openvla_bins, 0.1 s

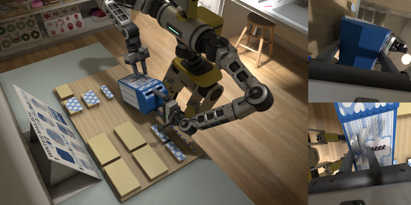R -59 -130 1357, 22 87 43, -78 42 -47, 34. L 10 -5 1283, -61 -48 64, -5 -78 -63, 100. Base. Camera 1018, 2 -72 -70

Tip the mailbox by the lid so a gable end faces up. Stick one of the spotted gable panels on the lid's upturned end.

127 125 126 128 128 128 78 128 128 128 128 128 128 215 128 128 128
